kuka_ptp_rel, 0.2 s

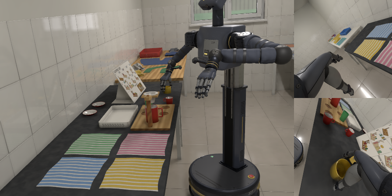R joints 92 143 -135 103 130 -35 -91, 88 -539 38, 0 1 -100, 97 24 0, 93, tips 15 -7 124, 24 100 126, 7 101 125, -10 40 66, -21 39 60. L joints 74 72 -76 122 35 -78 78, 551 358 283, 24 10 -97, -88 -39 -26, 96, tips 15 12 123, 21 -104 125, 4 -106 126, -13 -106 122, -28 -104 102. Torso joints 764. Base. Camera 1462 1301 706, -51 -80 -31, -83 56 -8

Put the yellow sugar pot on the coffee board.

R: GRIP(70.1)
R: SET_thumb({thumb_x -0.6, thumb_y 13.1, thumb_z -0.1})
R: SET_index({index_x 0.1, index_y -11.2, index_z 0.0})
R: SET_middle({middle_x 0.1, middle_y -12.2, middle_z 0.0})
L: GRIP(95.5)
